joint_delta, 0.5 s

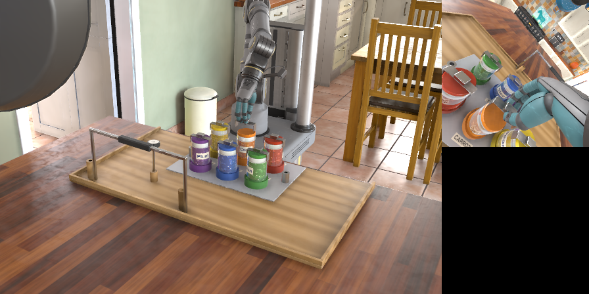R joints -24 -29 7 135 -22 45 45, 341 132 153, 0 0 -100, 100 -1 0, 10, tips 13 28 104, 20 51 105, 5 51 105. Torso joints 534. Base. Camera 1576 774 705, -78 -46 -42, -51 86 2

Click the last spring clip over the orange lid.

R497504500504502491498490t502514495i499492498m500492497 B500500500
